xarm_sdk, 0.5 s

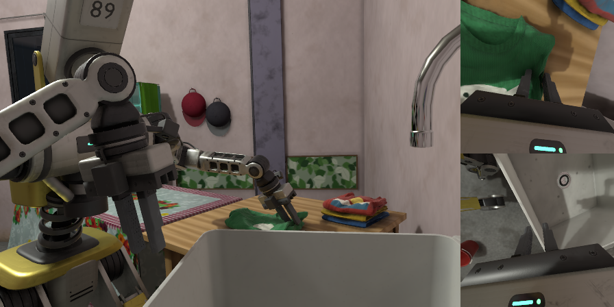R 394 -161 233, 12 12 -99, 97 18 14, 22. L 262 574 34, 41 29 -87, 91 -21 35, 24. Base. Camera 749 -485 400, -56 82 -12, 83 55 -5
right.set_servo_cartesian([394.0, -161.4, 233.2, 171.9, -5.3, 101.1])
right.set_gripper_position(169)
left.set_servo_cartesian([261.9, 573.9, 33.5, 157.7, -20.7, 85.1])
left.set_gripper_position(185)
base.move(0.0, 0.0, 0.0)

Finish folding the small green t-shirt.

right.set_servo_cartesian([394.1, -161.3, 233.3, 171.9, -5.3, 101.1])
left.set_servo_cartesian([277.5, 569.9, 33.0, 155.3, -20.2, 85.9])
